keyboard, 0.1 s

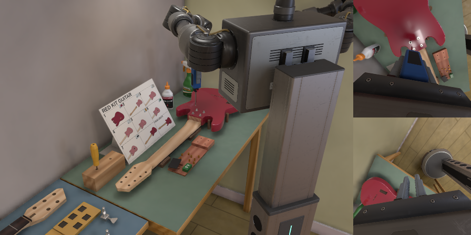R 548 657 1531, 0 100 0, 32 0 -95, 16. L 94 687 1610, 0 100 -1, 32 -1 -95, 42. Base. Camera 951, -1 49 87, 100 1 0

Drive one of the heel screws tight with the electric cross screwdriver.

R> x1 L> d2 f4 w3 x10
